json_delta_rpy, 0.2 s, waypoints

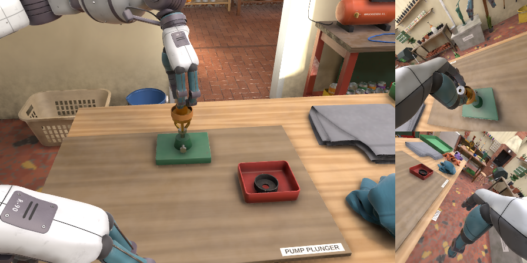R 683 -201 217, 0 0 -100, 100 0 0, 119, tips 21 -14 152, 30 130 154, 6 130 155. L 792 297 188, 1 0 -100, -43 90 0, 23, tips 22 -36 153, 33 -79 154, 9 -80 154. Camera 812 -402 581, 3 81 -58, 100 -3 0

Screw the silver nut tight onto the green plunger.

{"right": {"position": {"x": 0.6, "y": -0.5, "z": -0.6}, "rotation": {"roll": 0.1, "pitch": 0.1, "yaw": 0.0}}, "left": {"position": {"x": 2.6, "y": -1.3, "z": 0.5}, "rotation": {"roll": -0.3, "pitch": 0.3, "yaw": -48.0}, "grip": 0.07, "thumb": {"thumb_x": -1.1, "thumb_y": -15.2, "thumb_z": -4.1}, "index": {"index_x": -0.9, "index_y": 5.2, "index_z": -1.4}, "middle": {"middle_x": -0.1, "middle_y": 6.2, "middle_z": -2.2}}}
